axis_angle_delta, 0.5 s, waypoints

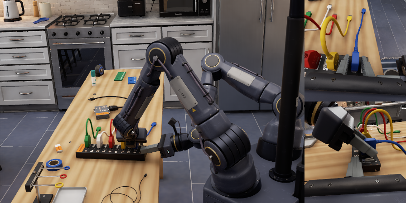R 463 172 43, 78 56 -28, 59 -81 0, 0. L 519 159 56, 42 -59 -69, -81 -58 0, 30. Base. Camera -547 1116 803, 66 -65 -37, -72 -70 -4

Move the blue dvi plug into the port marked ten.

right position: 0.0 -0.2 -1.1; rotation: -0.60 0.80 -0.01 1.8
left position: 0.1 0.0 0.0; rotation: -0.39 0.92 0.00 0.1; gripper: 0.0
base: 0.0 0.0 0.0
